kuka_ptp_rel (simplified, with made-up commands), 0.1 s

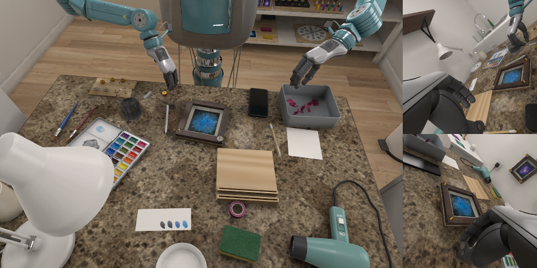R joints 74 48 -90 129 37 -60 51, 416 -101 84, 0 0 -100, 78 62 0, 13, tips 15 31 125, 24 58 125, 6 59 126. L joints 28 85 -30 110 123 -35 -51, 472 325 186, 22 -26 -94, -61 71 -34, 36, tips 14 -21 124, 21 -72 126, 4 -72 125. Torso joints 269. Base. Camera 1071 98 672, -60 -8 -80, -12 99 0

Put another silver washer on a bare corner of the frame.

R: PTP_REL {A1 0.00, A2 -5.55, A3 0.29, A4 -3.16, A5 -0.41, A6 -2.06, A7 1.36}
R: GRIP(0.2)
L: GRIP(36.1)
